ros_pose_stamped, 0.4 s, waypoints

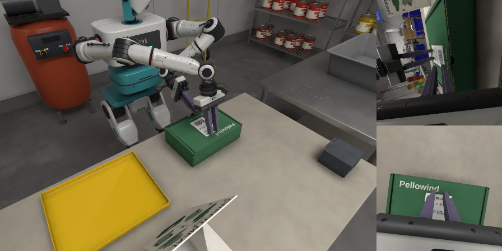R 622 25 100, 26 0 -97, -1 -100 0, 22. L 487 51 111, 94 -1 -35, -35 1 -94, 12. Base. Camera 1097 -516 734, -58 49 -65, 64 77 1
right_pose: {position: {x: 0.6218, y: 0.0254, z: 0.0999}, orientation: {x: 0.992, y: -0.006, z: 0.129, w: 0.001}}
right_gripper: {position: 0.0219}
left_pose: {position: {x: 0.4866, y: 0.0514, z: 0.1114}, orientation: {x: -0.577, y: 0.587, z: -0.404, w: 0.399}}
left_gripper: {position: 0.0120}
base: {forward: 0.0000, left: 0.0000, turn_left: 0.000}

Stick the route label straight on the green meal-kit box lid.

right_pose: {position: {x: 0.6225, y: 0.0242, z: 0.0976}, orientation: {x: 0.991, y: 0.002, z: 0.130, w: 0.002}}
right_gripper: {position: 0.0220}
left_pose: {position: {x: 0.5001, y: 0.0896, z: 0.0974}, orientation: {x: -0.578, y: 0.587, z: -0.403, w: 0.398}}
base: {forward: 0.0003, left: -0.0001, turn_left: 0.000}
